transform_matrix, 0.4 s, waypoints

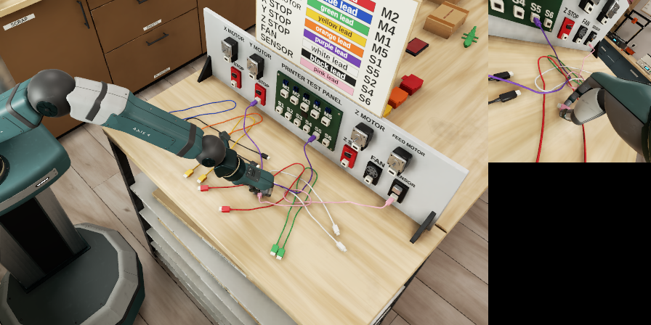R 552 527 14, -9 14 -99, 84 54 0, 1, tips 15 35 124, 16 59 125, 6 44 66. Base. Camera 1023 33 1009, -45 42 -78, 69 73 -1
matrix: -0.535 0.840 -0.086 0.552 0.828 0.542 0.142 0.527 0.166 0.005 -0.986 0.014; gripper: 0.001; thumb: 0.015 0.035 0.124; index: 0.016 0.059 0.125; middle: 0.006 0.044 0.066
base: 0.000 0.000 0.000

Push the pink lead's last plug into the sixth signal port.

matrix: -0.252 0.962 -0.106 0.555 0.878 0.273 0.393 0.527 0.408 0.006 -0.913 0.011; gripper: 0.000; thumb: 0.017 0.039 0.123; index: 0.016 0.055 0.124
